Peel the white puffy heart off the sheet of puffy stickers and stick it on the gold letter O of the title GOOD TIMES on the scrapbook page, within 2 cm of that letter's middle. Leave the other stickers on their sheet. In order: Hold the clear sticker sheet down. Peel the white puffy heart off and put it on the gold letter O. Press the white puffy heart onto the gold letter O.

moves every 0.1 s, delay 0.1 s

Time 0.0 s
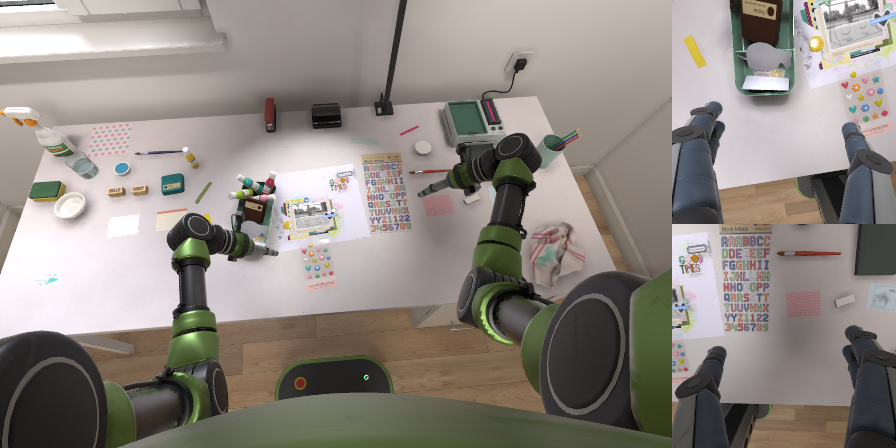C564 R578704381495596527598500517126t500425646i512574647m488574647e567646288 L438726347502595531598504481126t500575645i512426647m488426647e442653251

R500499499 L500499499
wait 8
R497499498t500501500i500499500m500499500 L500500499t500499500i500501500m500501500
R486500494502499501500t500509500i500491500m500491500 L504500496503500499500t500491500i500509500m500509500
R472500488505499501500t500512500i500488500m500488500 L510500492505501499500t500488500i500512500m500512500
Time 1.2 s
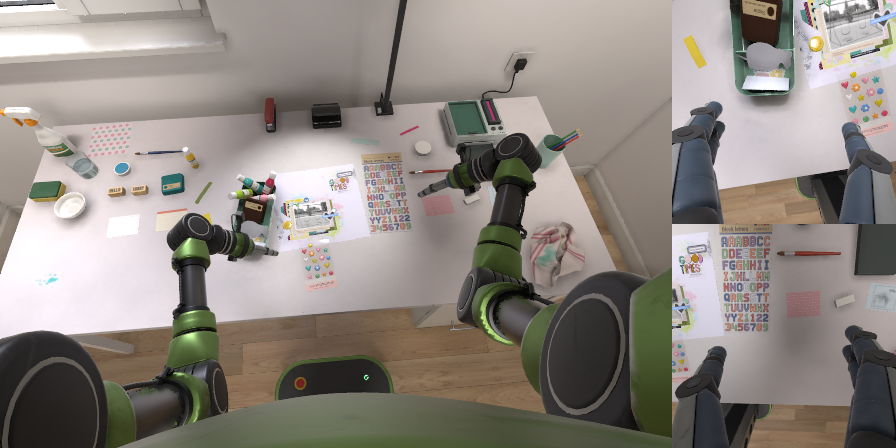C564 R578704381495596527598500517126t500425646i512573647m488573647e567646288 L438726346502595531598504481126t500575645i512426647m488426647e442653251

R457502482508498502500t500511500i500489500m500489500 L516501488508501498500t500489500i500511500m500511500
R446503477510498502500t500510499i500490499m500490499 L520501486510502497500t500489500i500511500m500511500
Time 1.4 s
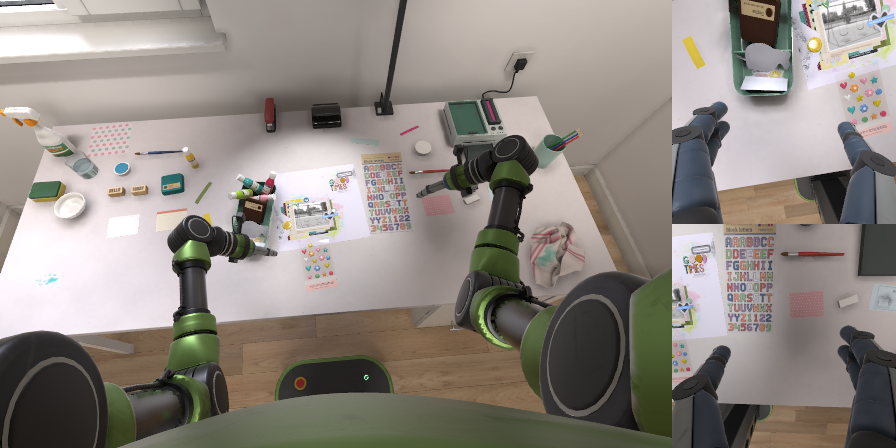C564 R574704379494596529598500518116t500433646i512566647m488566647e565647285 L439726345502594533598504481117t500568646i512434647m488434647e442653249

R439505474511497503500t500511500i500489500m500489500 L521503484511501496500t500489500i500511500m500511500
R437507473511497503500t500511500i500489500m500489500 L522505484511502496500t500489500i500511500m500511500
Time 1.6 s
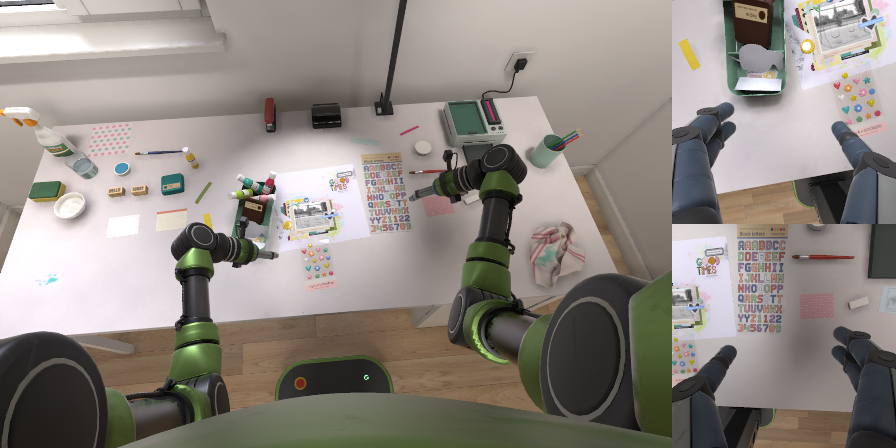C564 R566704376493594534598500519104t500438646i512560647m488560647e561649278 L442726344504593538598504481105t500562646i512439647m488439647e443653245

R437510474511497504500t500512500i500488500m500488500 L523507484511502497500t500489500i500511500m500511500
R438514475511497504500t500511498i500489497m500489497 L523508485511502497500t500489500i500511500m500511500
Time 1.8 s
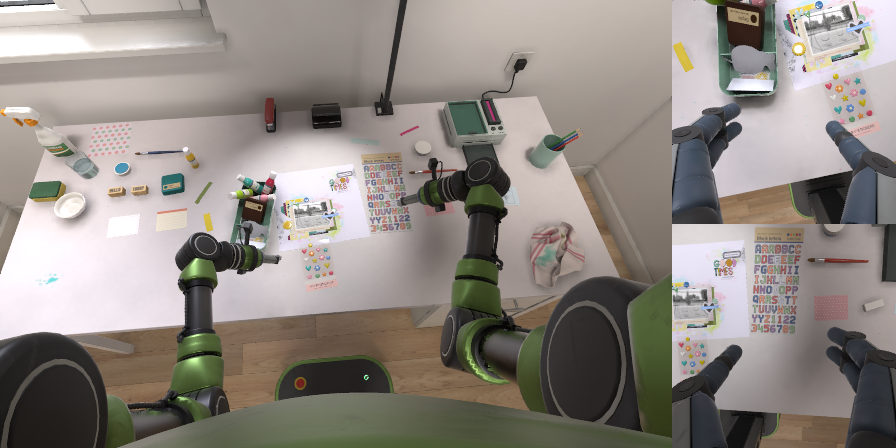C563 R556705373491592539598500521091t500445646i512553647m488553647e558651270 L446727342506590543598503480091t500555646i512447647m488447647e445653240

R438517475511496504500t500511493i500489492m500489492 L522510485512501497500t500489500i500511500m500511500
R439520475511496503500t500512487i500488486m500488486 L522511485512501496500t500489500i500512500m500512500
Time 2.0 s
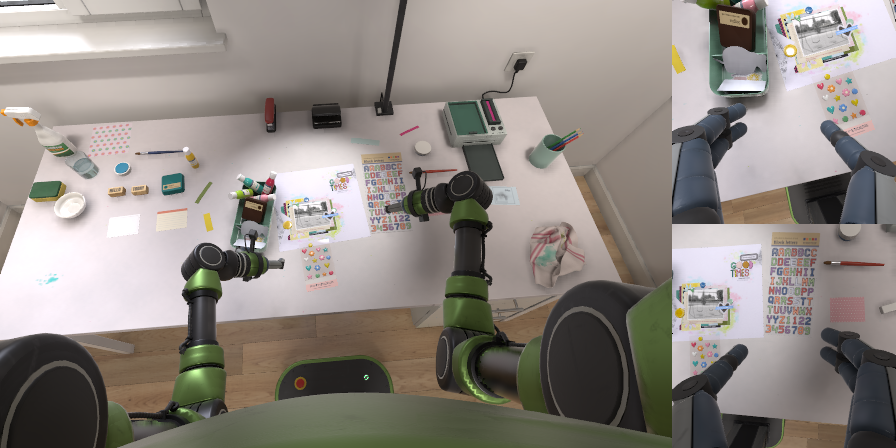C563 R546707369489589544597501522077t500452645i512546646m488546646e555653263 L450728340508587548598502479078t500548646i512453647m488453647e446653236

R441524475511497503500t500512486i500488487m500488487 L521513485512502496500t500489500i500512500m500512500
R442527475512497504500t500511490i500489491m500489491 L520514486511502496500t500488500i500512500m500512500
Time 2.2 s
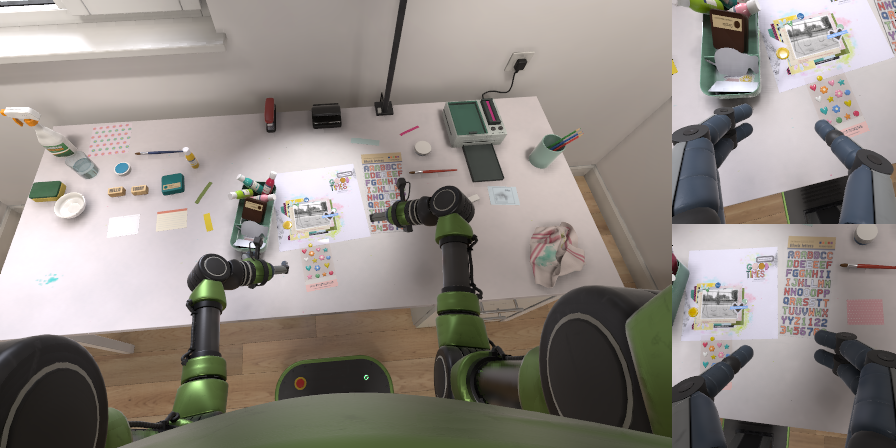C564 R535711365487586549597501524061t500460640i512538640m488538640e554653256 L454730337510584554598502479066t500542646i512459647m488459647e446652232

R444532476512497504500t500511495i500489496m500489496 L519517487511502497500t500488500i500512500m500512500
R446536477511497504500t500510498i500490498m500490498 L518519488511502497500t500487500i500513500m500513500
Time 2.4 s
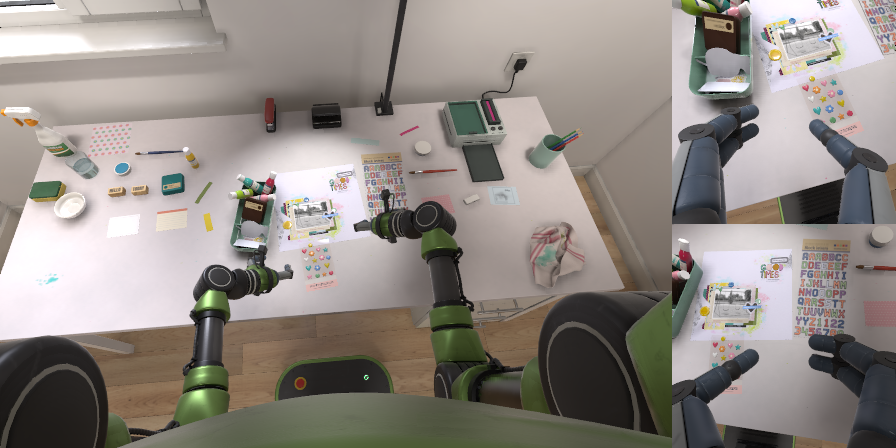C563 R526715362485582555597501526047t500467631i512531632m488531632e554653251 L457732336513580559597501478052t500535646i512466647m488466647e447652229

R449540479511496503500t500512499i500487499m500487499 L517521488512502497500t500488500i500512500m500512500
R451544479511496503500t500503498i500498499m500498499 L516521488512502496500t500492498i500506499m500506499
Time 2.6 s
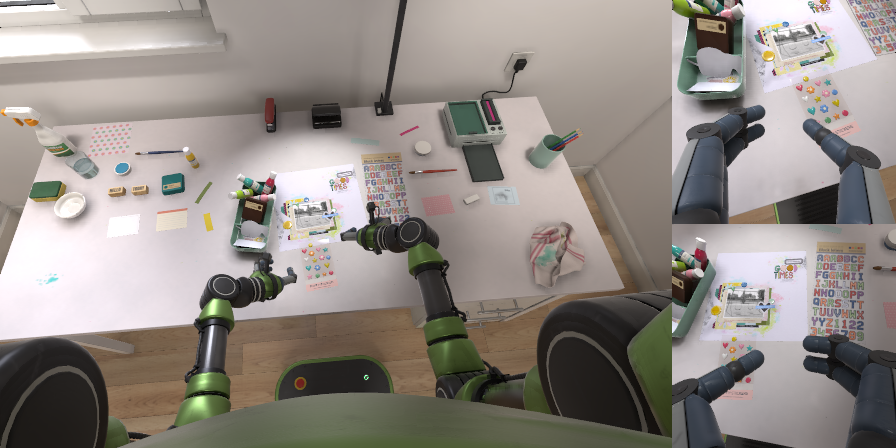C563 R517720359482578559596501528035t500473630i512525631m488525631e555653248 L460735334515576564597501477038t500528646i512473647m488473647e446651228

R454548481512496504500t500508496i500494498m500494498 L514522489512501496500t500496500i500503500m500503500
R458551482511497504500t500504500i500496500m500496500 L512523490511501496500t500492497i500506498m500506498
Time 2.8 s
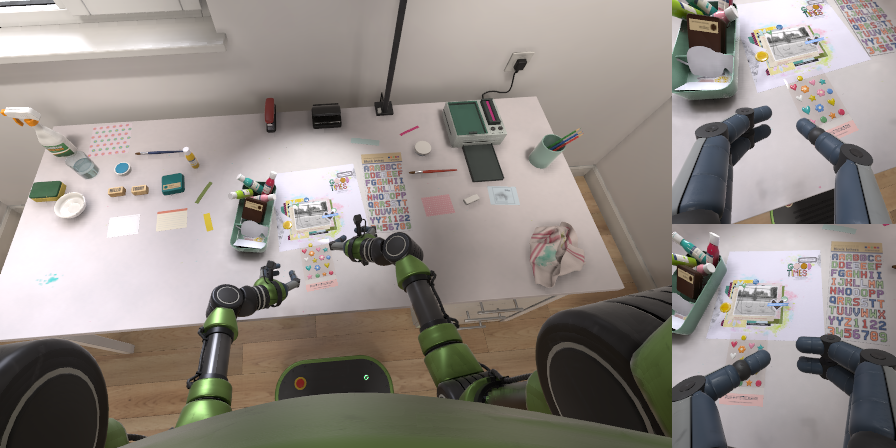C563 R506729355479573565595501530024t500479629i512520630m488520630e556653248 L464740332517570570597501475024t500521645i512480647m488480647e446651227

R465551485510497503500t500507498i500495499m500495499 L510523492510501497500t500485494i500512496m500512496
R472548487509498502500t500500502i500499501m500499501 L508521493509501498500t500497499i500503499m500503499
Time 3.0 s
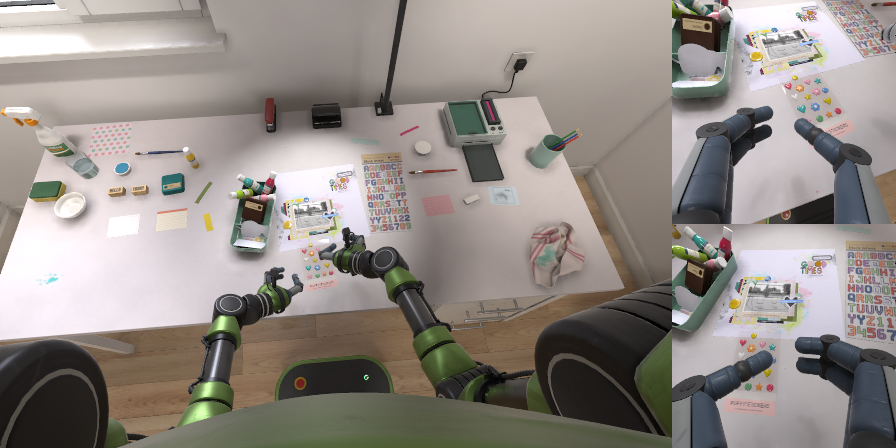C563 R501735353477569568595501532019t500482627i512518629m488518629e555653250 L465742331519566573597500475022t500519645i512480646m488480646e446651228

R479539490507498502500t500503499i500498499m500498499 L506517495507501498500t500505502i500498501m500498501
R486530493505499501500t500507496i500493497m500493497 L505512496506501498500
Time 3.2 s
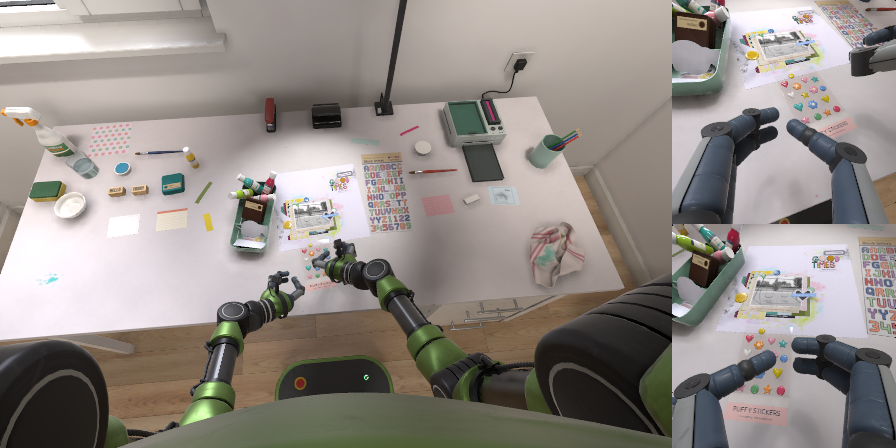C563 R495743351475565571594501533015t500484627i512516630m488516630e553653255 L467746330520562576597500475006t500510642i512487644m488487644e446652230

R492518495503499501500t500501500i500499500m500499500 L503507497
Rt500504499i500497500m500497500
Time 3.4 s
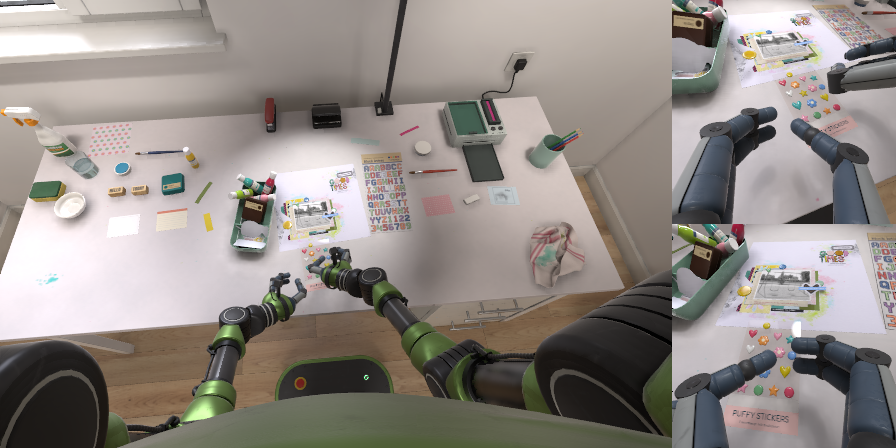C563 R493749349474563573594500534012t500486627i512514629m488514629e551653259 L468748329521559578597500474017t500517645i512483646m488483646e445652232

Rt500495504i500504503m500504503
R500500499i500503502m500503502
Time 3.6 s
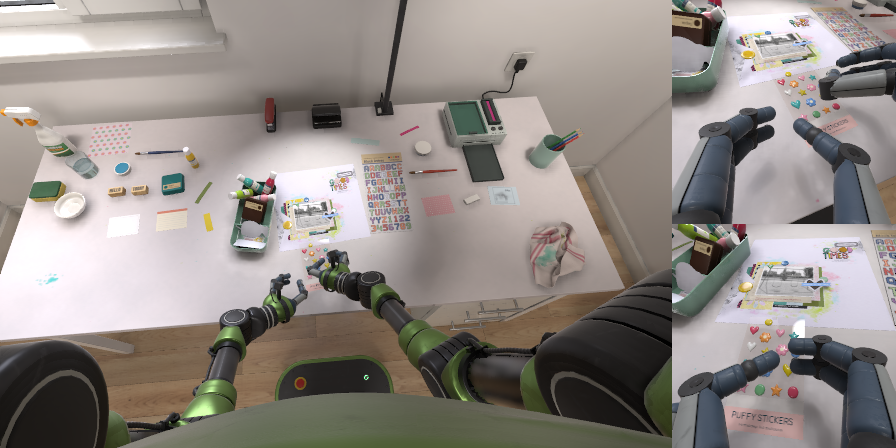C563 R492751349473562574594500534008t500487627i512513629m488513629e550653262 L468749329522557579597500474019t500519645i512482646m488482646e445652233

hold
hold
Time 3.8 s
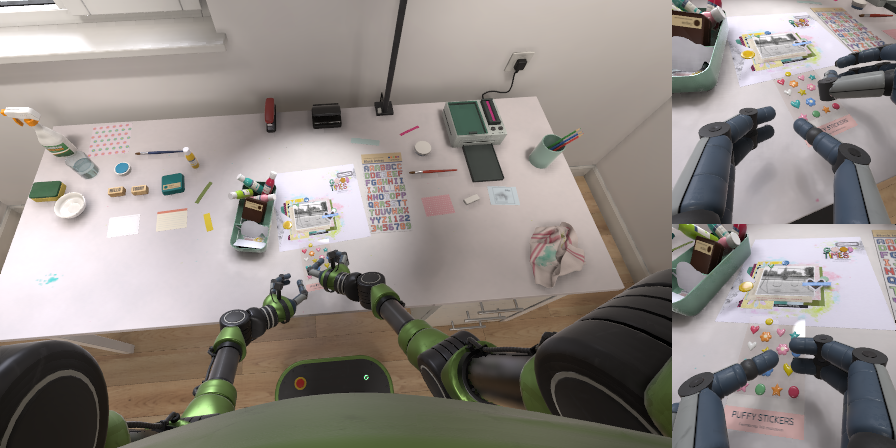C563 R492751349473562574594500534014t500484629i512515630m488515630e550653262 L468749329522557579596500474020t500519645i512482646m488482646e445652233

hold
hold
Re502504496 Le500503496
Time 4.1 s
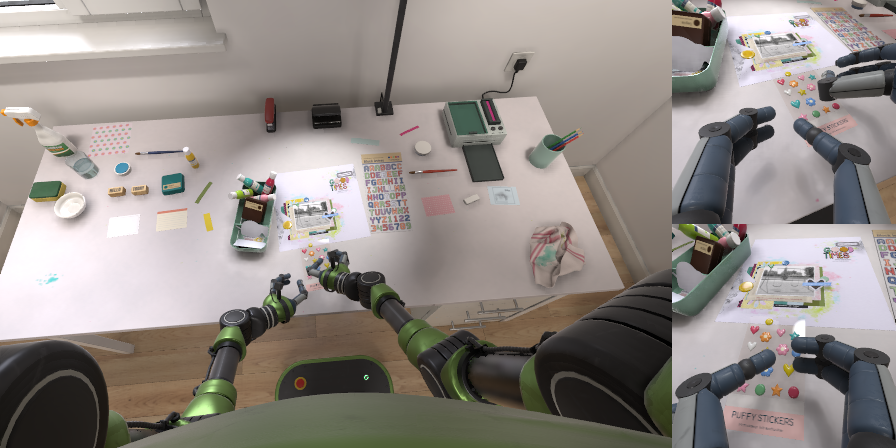C563 R492751349473562574594500534015t500483630i512515631m488515631e550653262 L468749329522557579596500474020t500519645i512482646m488482646e445652233

hold
Re505510490 Le501508491
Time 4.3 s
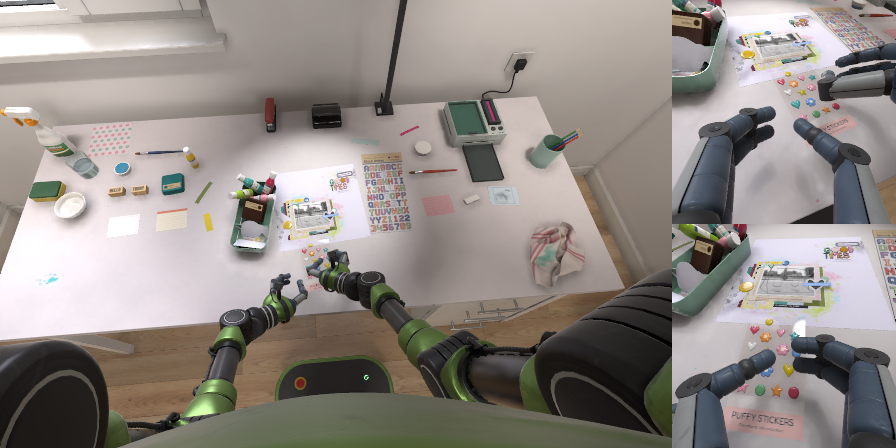C563 R492751349473562574594500534015t500483630i512515631m488515631e550653262 L468749329522557579596500474020t500519645i512482646m488482646e445652233

Re506512489 Le501509489
Re507515487 Le501512487
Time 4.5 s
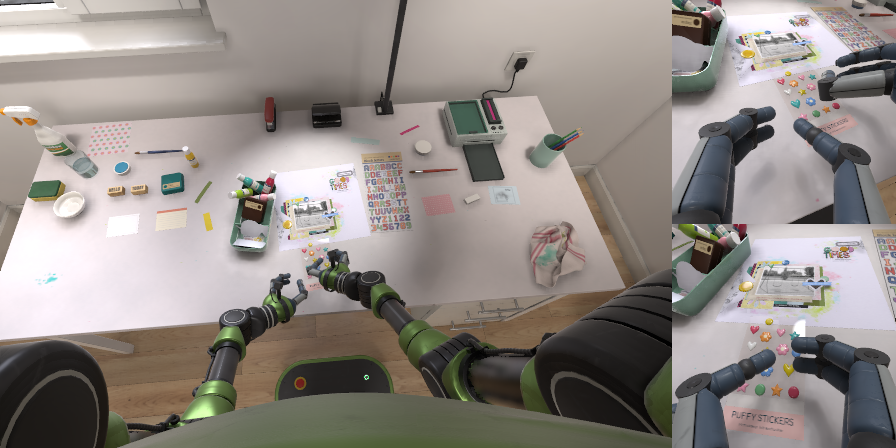C563 R492750349473562574594500534015t500483630i512515631m488515631e550653261 L468748329522557579596500474020t500519645i512482646m488482646e445652232

R500498499e507515486 Le501512486
Re508517485 Le502514486
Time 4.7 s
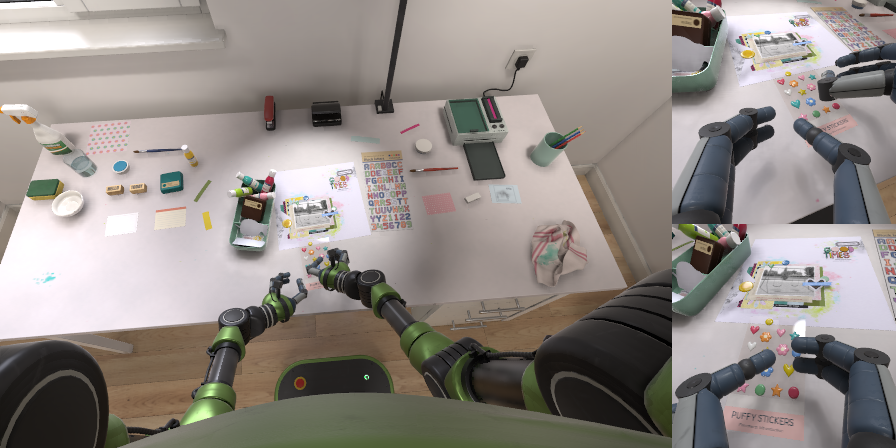C563 R492747349473562574594500534015t500483630i512515631m488515631e552654258 L468745329522557579596500474020t500519645i512482646m488482646e446652229

Re508519485 Le502515485
Re508520484 L500499499e502517484
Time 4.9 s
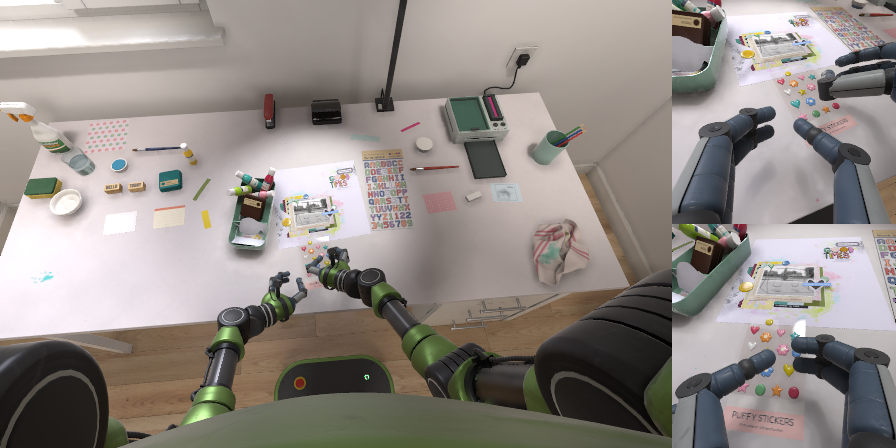C563 R492745349473562574594500534015t500483630i512515631m488515631e553653256 L468743329522557579596500474020t500519645i512482646m488482646e446651228

Re508522485 Le502518484
Re508523484 Le502519483
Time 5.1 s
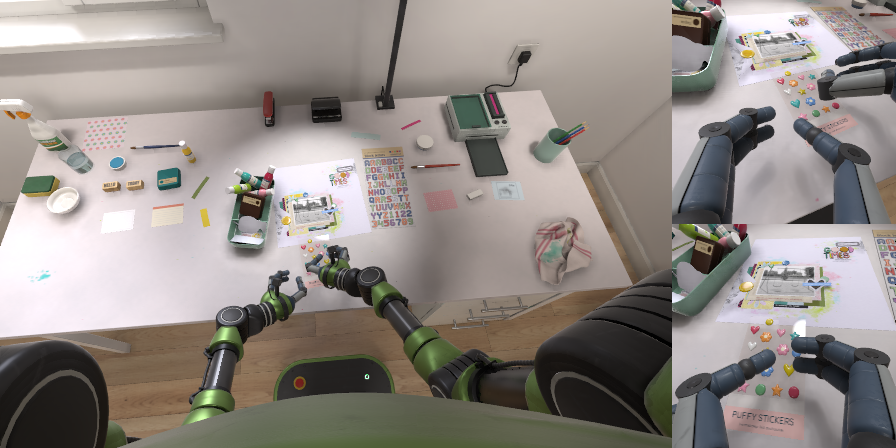C563 R491742349473562574594500534015t500483630i512515631m488515631e554653254 L468740329522557579596500474020t500519645i512482646m488482646e446651225

Re508524485 Le502521483
Re508525485 Le502522483
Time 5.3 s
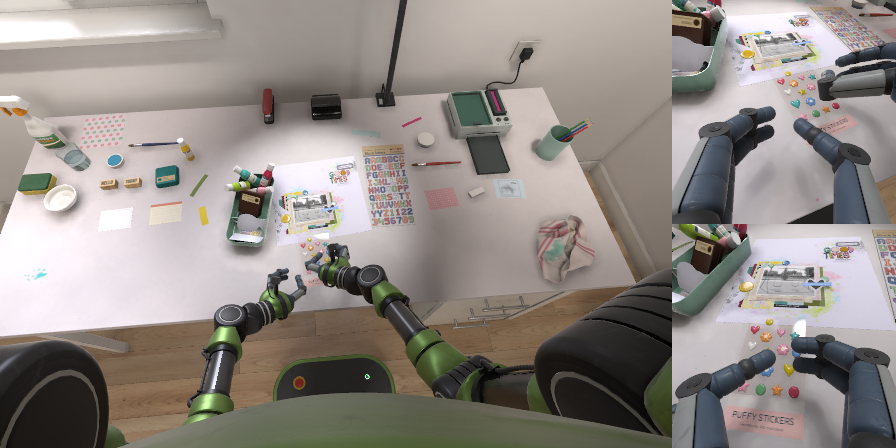C563 R491737349473562574594500534015t500483630i512515631m488515631e556654250 L468735329522557579596500474020t500519645i512482646m488482646e447651221

Re508526485 Le502523484
Re507527486 Le502523484
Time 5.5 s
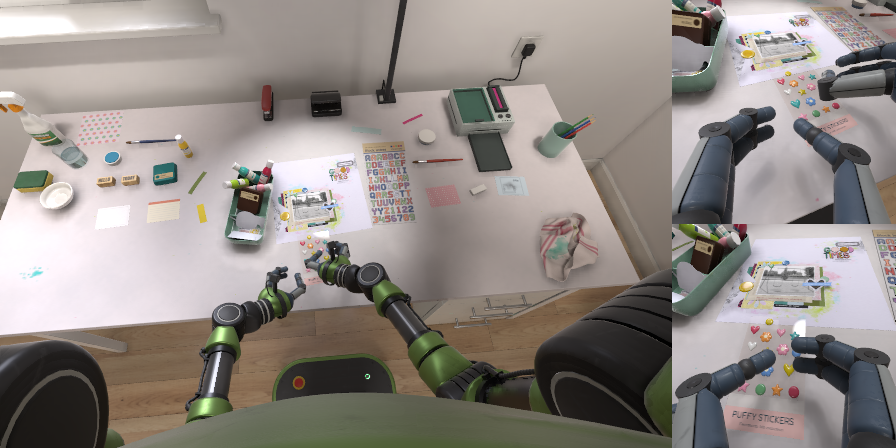C563 R491734349473562574594500534015t500483630i512515631m488515631e556653249 L468732329522558579596500474020t500519645i512482646m488482646e447650220

Re507527487 Le501523485
Re506526488 Le501523486
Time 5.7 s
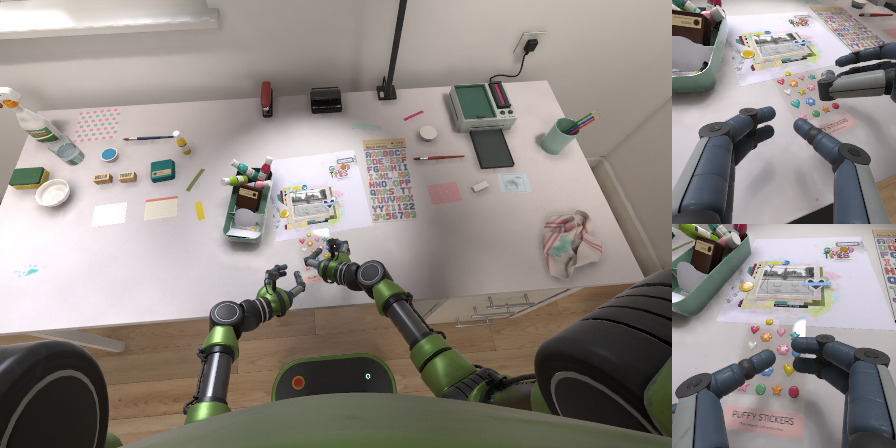C563 R491729349473562574594500534015t500483630i512515631m488515631e558653247 L468728329522558579596500474020t500519645i512482646m488482646e447649218

Re506526489 Le501523487
Re505526490 Le501523488
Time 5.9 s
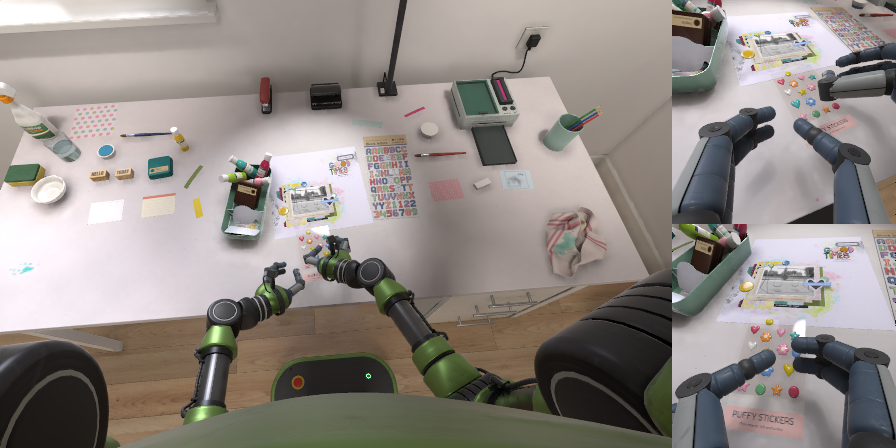C563 R491725349473562574594500534015t500483630i512515631m488515631e559652245 L468723329522558579596500474020t500519645i512482646m488482646e447648215

Re505526490 Le501523488
Re505526491 Le501523489
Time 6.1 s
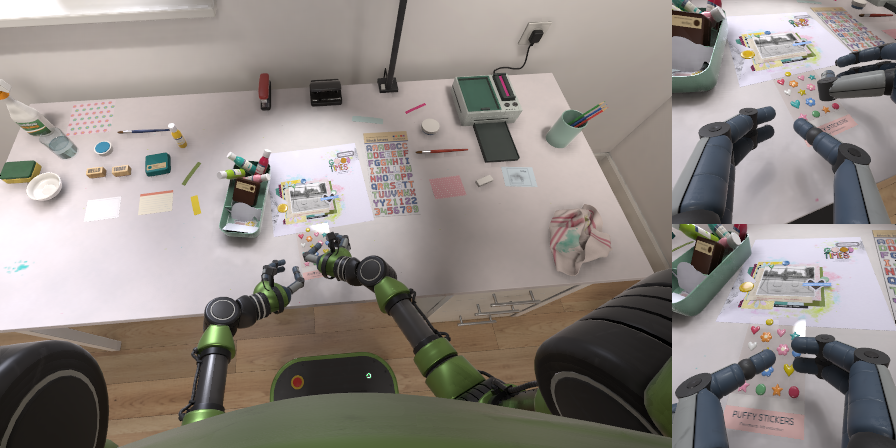C563 R491720349473562574594500534015t500483630i512515631m488515631e560652243 L468718329522557579596500474020t500519645i512482646m488482646e447647213

Re504526492 Le501524490
Re504526492 Le501524490
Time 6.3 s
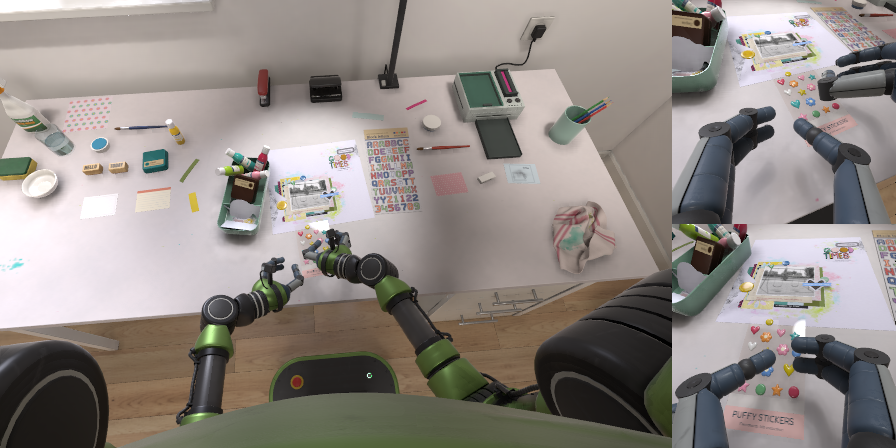C563 R491716349473562574594500534015t500483630i512515631m488515631e560652242 L468714329522557579597500474020t500519645i512482646m488482646e448647212

Re504526493 Le501524491
Re503526494 Le501524492
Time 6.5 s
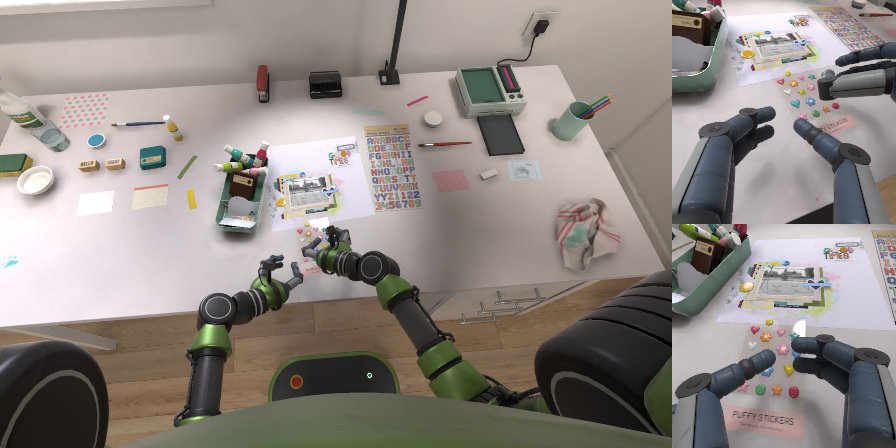C563 R491711349473562574594500534015t500483630i512515631m488515631e561652240 L468710329522557579596500474020t500519645i512482646m488482646e448646210

Re503526494 Le501524492
Re503526495 Le500524493
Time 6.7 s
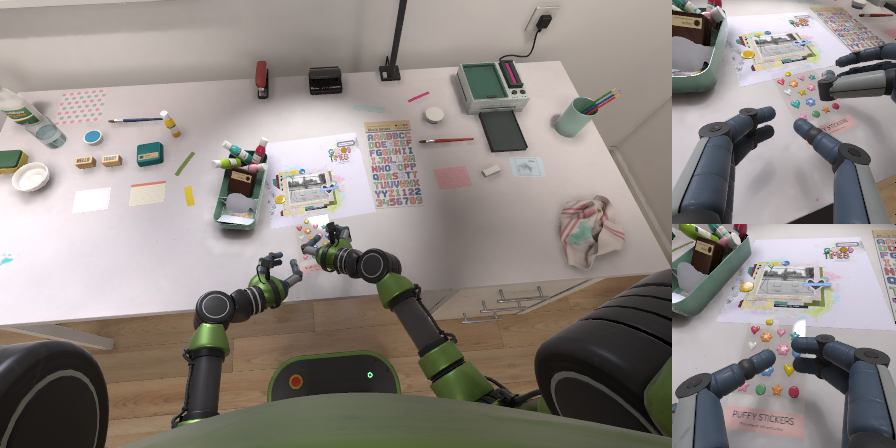C563 R491707349473562574594500534015t500483630i512515631m488515631e561652239 L468705329522557579596500474020t500519645i512482646m488482646e448646209

R501500499e502526495 Le500524494
Re502526496 Le500524494
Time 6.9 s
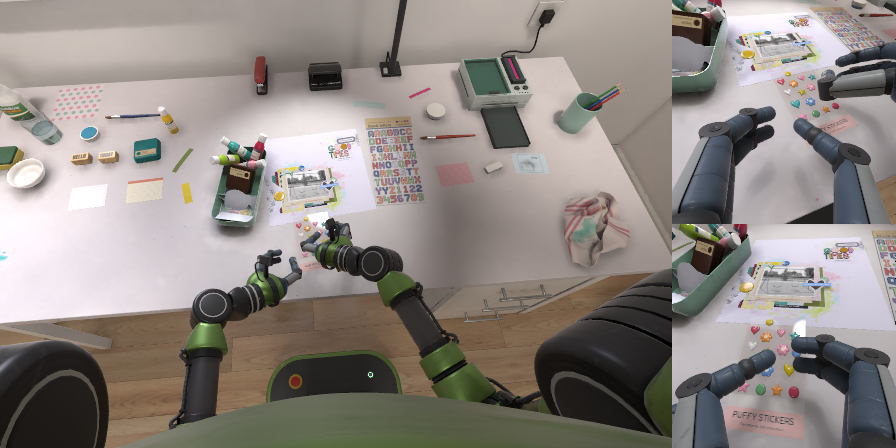C563 R491701349473562574594500534015t500483630i512515631m488515631e562652238 L468700329522557579597500474020t500519645i512482646m488482646e448646207

Re502526497 Le500525495
Re501527498 Le500525495
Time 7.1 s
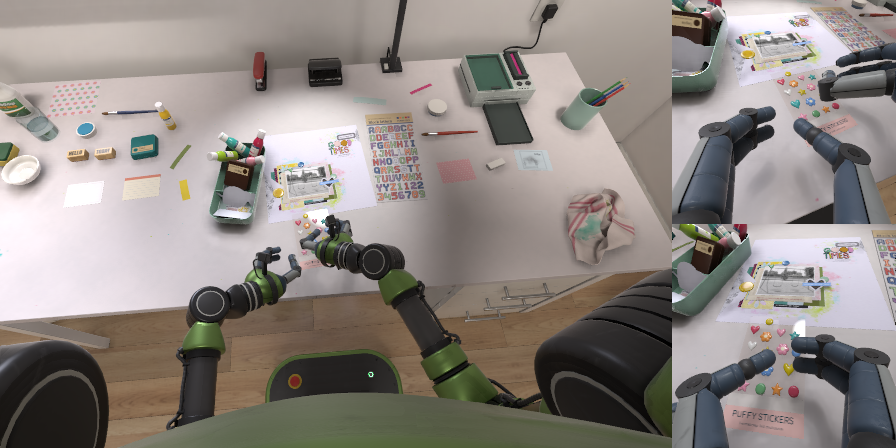C563 R492698349473562574594500534015t500483630i512515631m488515631e562651238 L468696329522557579596500474020t500519645i512482646m488482646e448645206

Re501526498 Le500524496
R500500500e501522499 Le500521497
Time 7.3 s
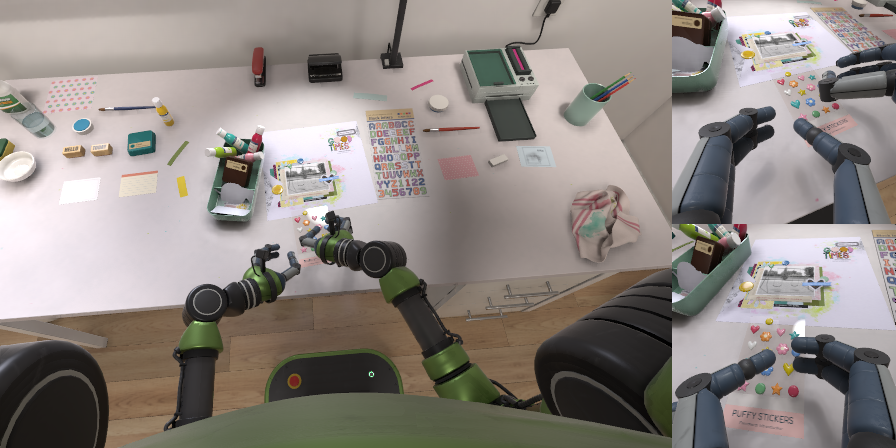C563 R492693349473562574594500534015t500483630i512515631m488515631e562651237 L468692329522557579596500474020t500519645i512482646m488482646e448644206

Re500519500 Le500518498
Re500515500 L500500500e500515499
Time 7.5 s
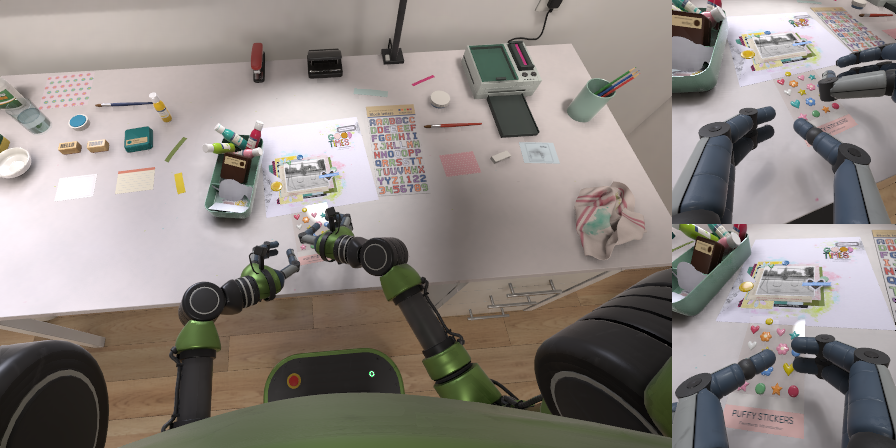C563 R492689349473562574594500534015t500483630i512515631m488515631e563651237 L468688329522557579596500474020t500519645i512482646m488482646e448644205

Re500513500 Le500513499
hold
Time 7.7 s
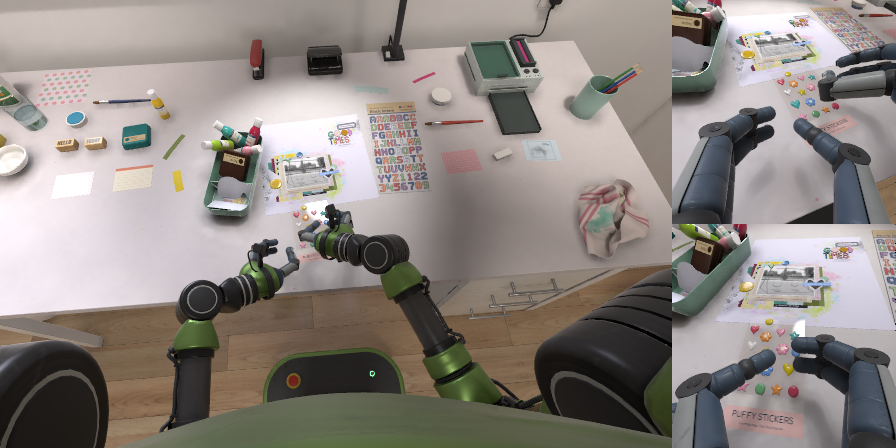C563 R492687349473562574594500534015t500483630i512515631m488515631e563651237 L468685329522557579596500474020t500519645i512482646m488482646e448644205

Re500508500 Le500508499
hold
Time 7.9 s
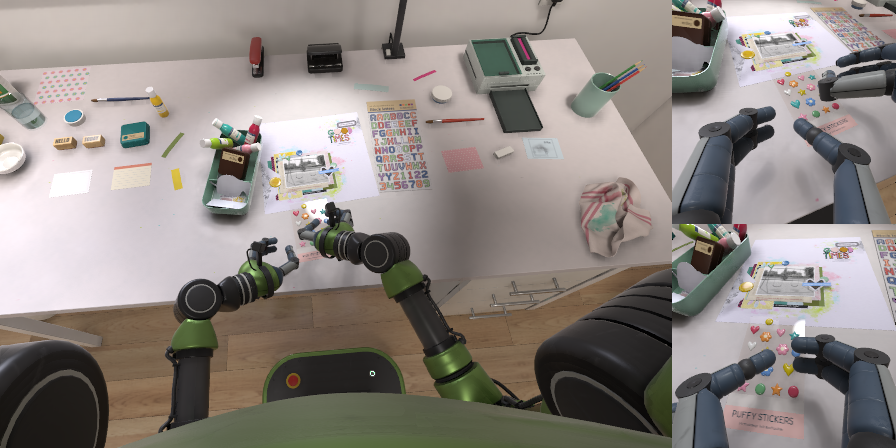C563 R492685349473562574594500534015t500483630i512515631m488515631e563651237 L468683329522557579596500474020t500519645i512482646m488482646e448644204

hold
hold
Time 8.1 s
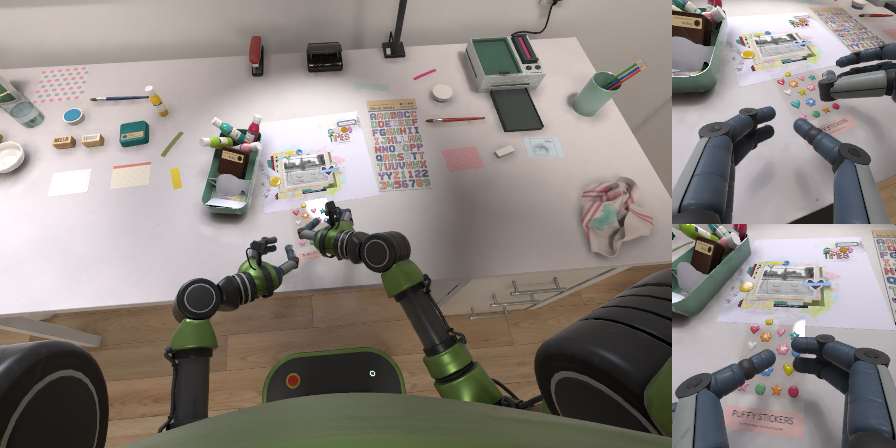C563 R492684349473562574594500534015t500483630i512515631m488515631e563651237 L468682329522557579596500474020t500519645i512482646m488482646e448644204

hold
R498500502497503500500 L504504500
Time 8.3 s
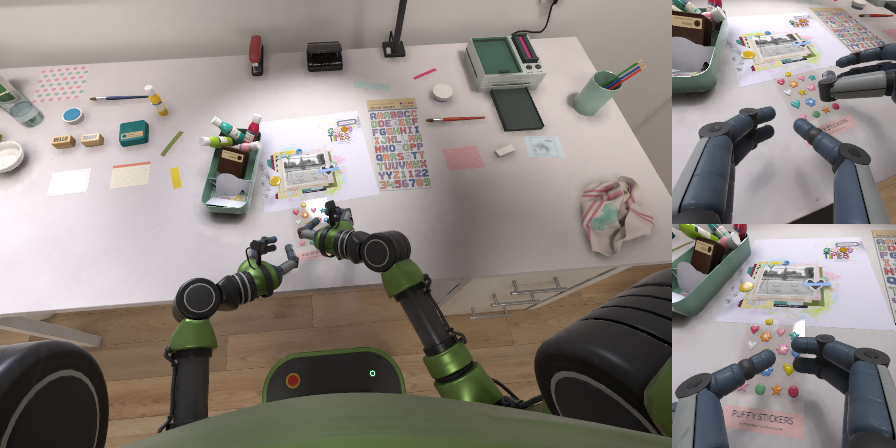C563 R492684349473562574594500534015t500483630i512515631m488515631e563651237 L468682329522557579596500474020t500519645i512482646m488482646e448644204

R496500506493507500500 L507506500
R492500509488510500500 L512508501
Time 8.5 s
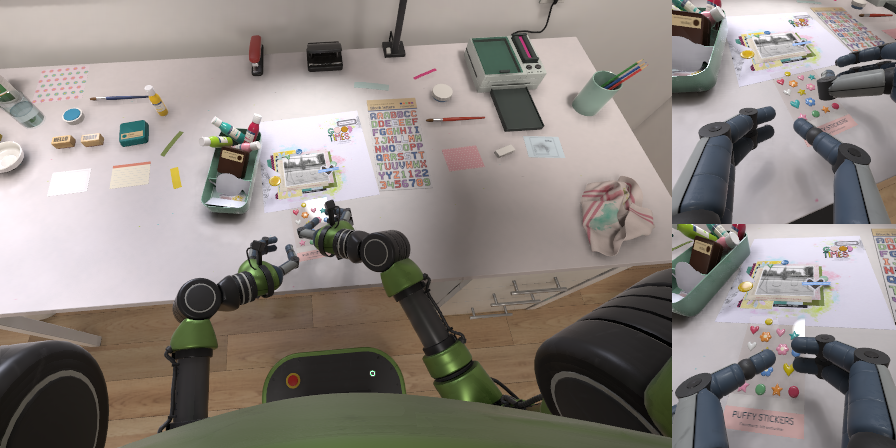C563 R491684350475564573595501531015t500483630i512515631m488515631e562651239 L469683329522557579596500474020t500519645i512482646m488482646e448644204

R489500511485513500500 L515509502
R488500510483515501500 L518508502
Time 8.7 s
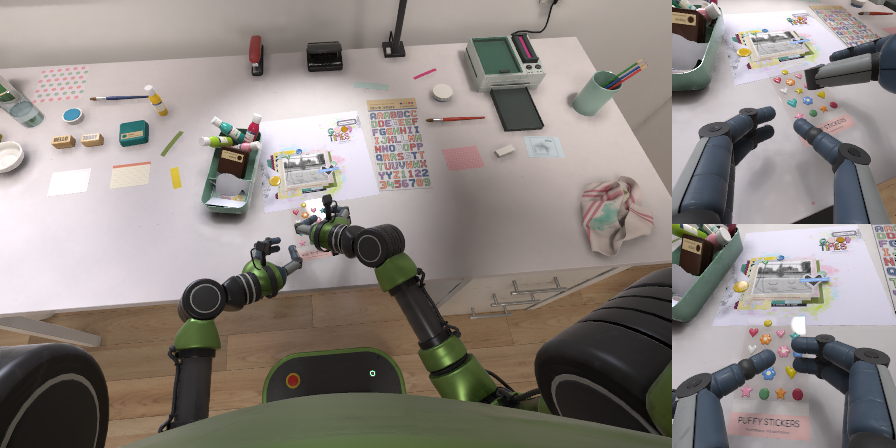C563 R490684351478568570596503527015t500483630i512515631m488515631e561652240 L470684330522557579596500474020t500519645i512482646m488482646e447644204

R487500509483516501500 L519508501
R486501508482516501500 L520507501
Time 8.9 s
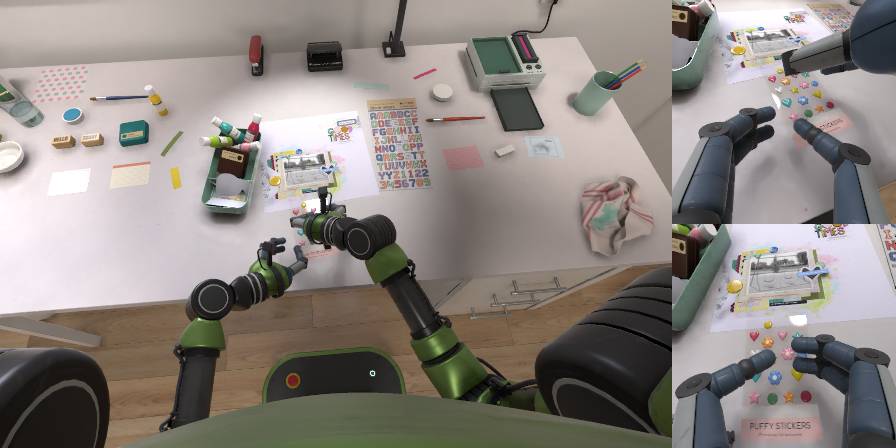C563 R488684353484574565598505518015t500483630i512515631m488515631e559652245 L473685330522557579597500474020t500519645i512482646m488482646e444644205

R485501507482515501500 L520506501
R484503505482515500500 L521506501
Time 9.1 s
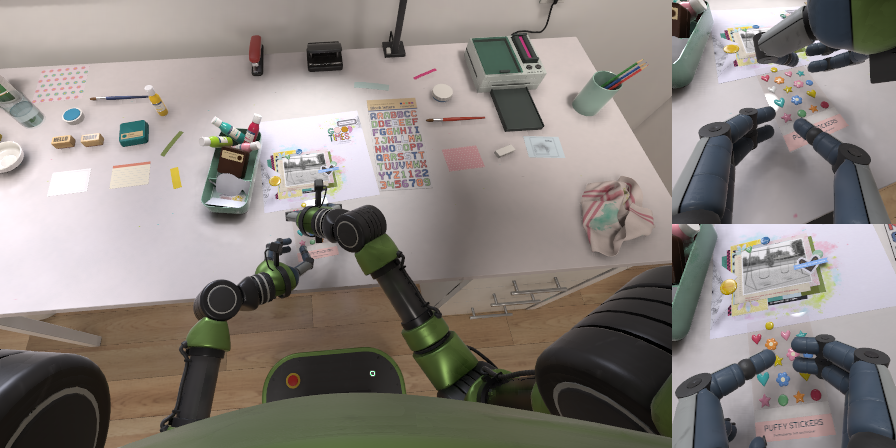C563 R486684354489580559599507509015t500483630i512515631m488515631e557653250 L476686330521557579597500474020t500519645i512482646m488482646e441644205

R484504504482515500500 L520506501
R485505502482516500500 L519506501
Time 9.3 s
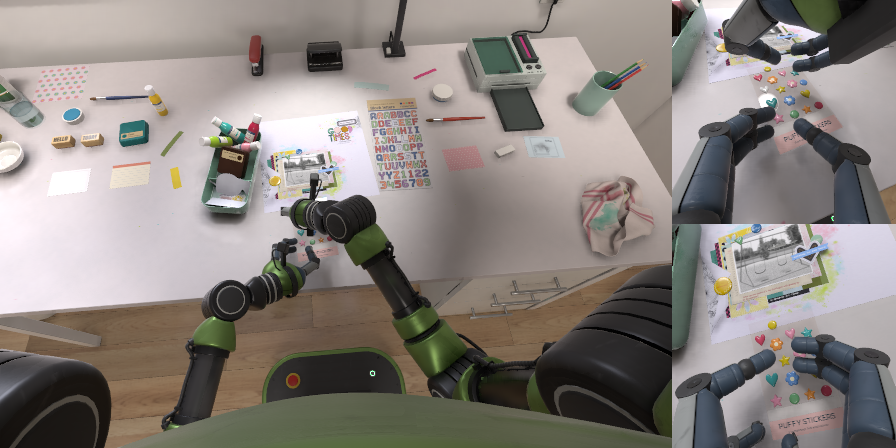C563 R484685355493586551600508500015t500483630i512516631m488515631e554653255 L480688330522557579597500474020t500519645i512482646m488482646e439644206

R486506501482516501500 L516506500
R487507499482516501500 L513506500
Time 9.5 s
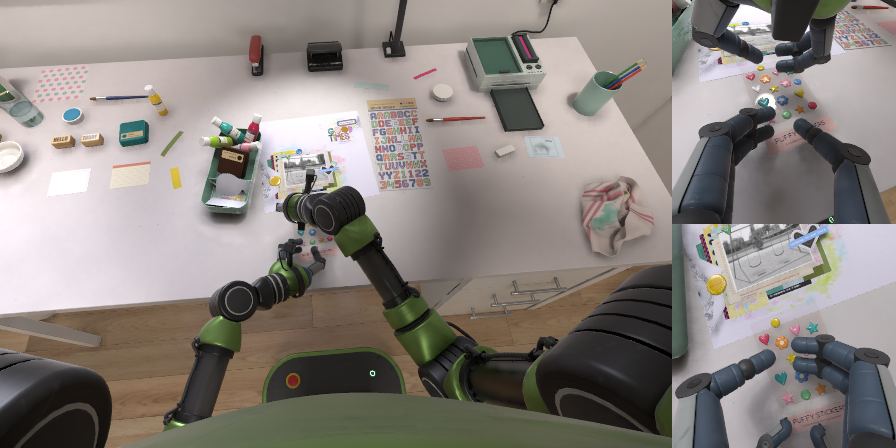C563 R481686355498591542599507490015t500483630i512516631m488515631e550653259 L483689331521557579597500474020t500519645i512482646m488482646e436645207

R488508498483515501500 L509506500
R490509497484514501500 L505505500
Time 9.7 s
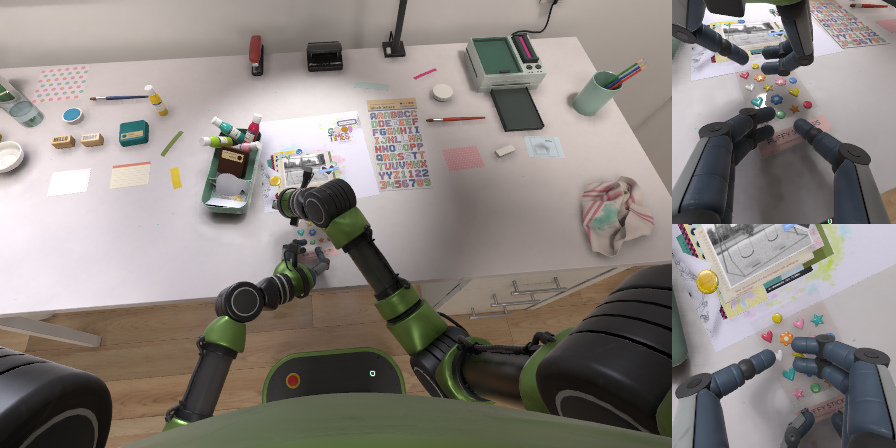C563 R479688355500594533598506480015t500483630i512515631m488515631e547652263 L485690331522557579597500474020t500519645i512482646m488482646e435645208

R492509497486513500500 L502505499
R495507497488510500500 L501505499
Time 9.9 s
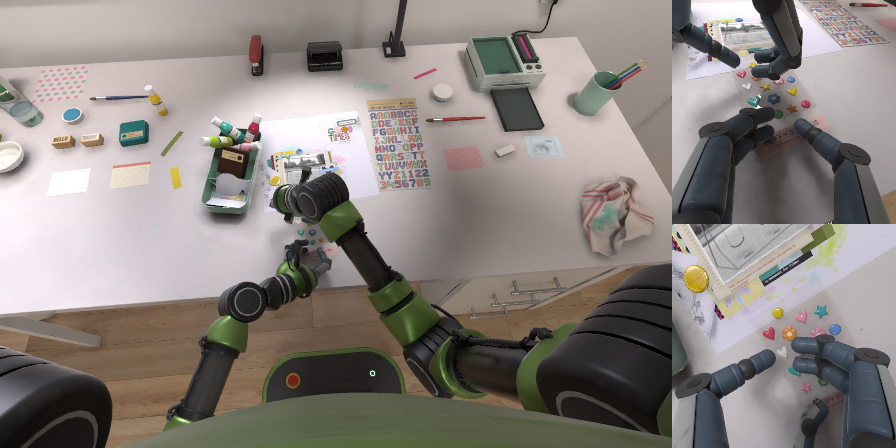C563 R478690354502597524596505472015t500483630i512516631m488515631e544652267 L486691331522557579597500474020t500519645i512482646m488482646e434645209

R496505497491508500500 L500505498
R498503498 Lm500499501
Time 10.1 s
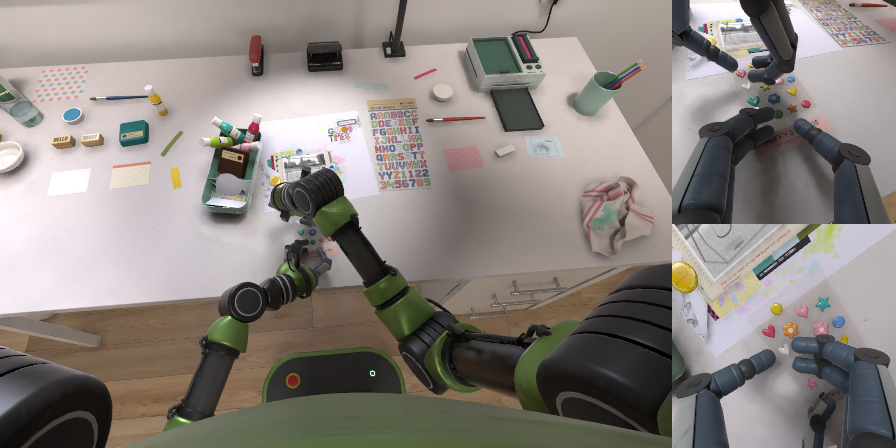C563 R477691354504598517594502466015t500483630i512516631m488515631e543651269 L486691331522557579597500474020t500519645i512482646m488483646e434645209

hold
hold
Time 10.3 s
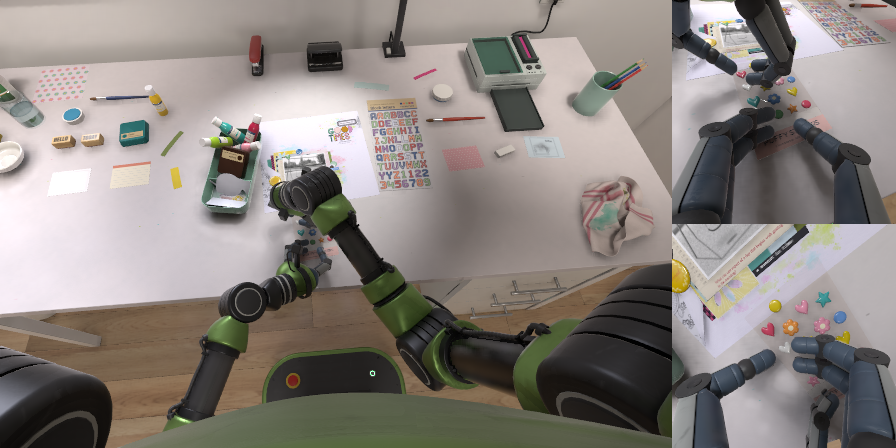C563 R476691353504599514593502464015t500483630i512516631m488515631e542651271 L486691331522557580597500474020t500519645i512482646m488483646e434645209

hold
hold
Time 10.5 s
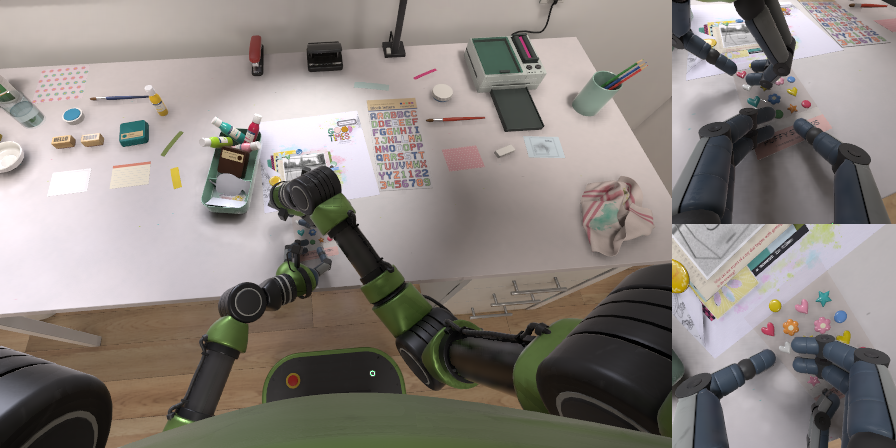C563 R476691353504599514593501463015t500483630i512516631m488515631e541651271 L486691331521557580596500474019t500519645i512482646m488483646e434645209

Lm500498502
hold
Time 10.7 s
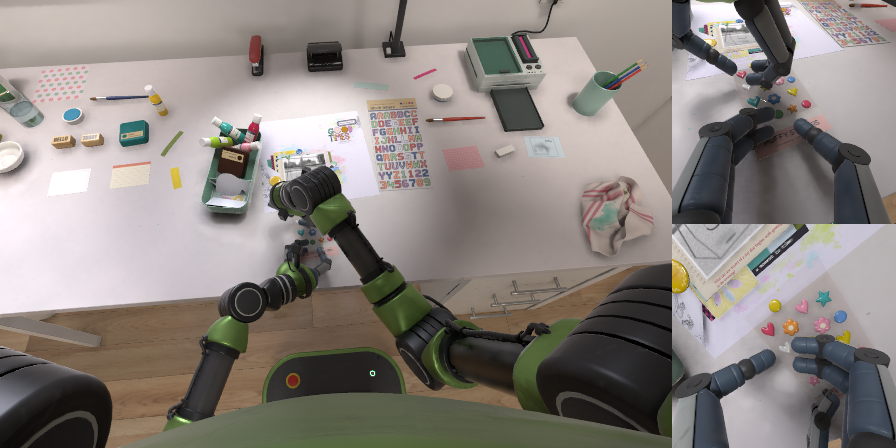C563 R476691353504599514593501463015t500483630i512516631m488515631e541651271 L486691331521556580596500474019t500519645i512482646m488483646e434645209

hold
L501505499
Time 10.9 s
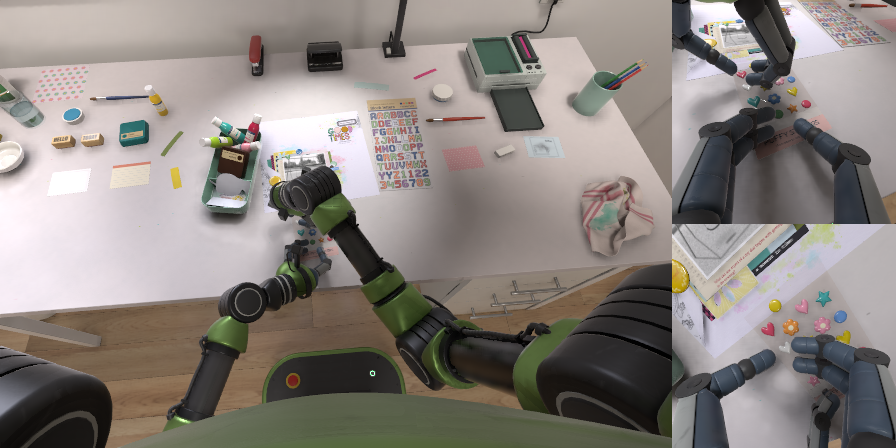C563 R476691353504599514593501463015t500483630i512516631m488515631e541651271 L486691331521556580596500474019t500519645i512482646m488483646e434645209

R501501500
R501504500 Lm500497502
